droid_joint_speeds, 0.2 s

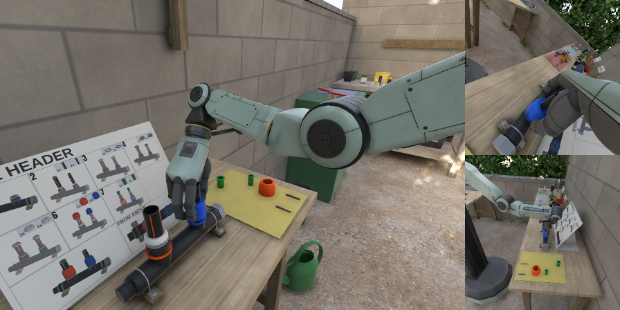R joints 2 49 46 34 -110 -110, 683 77 109, 0 0 -100, -43 90 0, 54, tips 19 20 149, 30 93 150, 8 92 150, -13 48 79. Torso joints 730. Base. Camera 287 359 475, 63 -65 -43, -71 -70 2

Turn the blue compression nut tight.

[0.00, 0.01, -0.02, 0.00, 0.01, 0.00, 0.53, 0.000, 0.000, 0.000, 0.000, 0.000, 0.000, 0.000, 0.000, 0.000, 0.000, 0.000, 0.000, 0.000, 0.000, 0.000, 0.00]
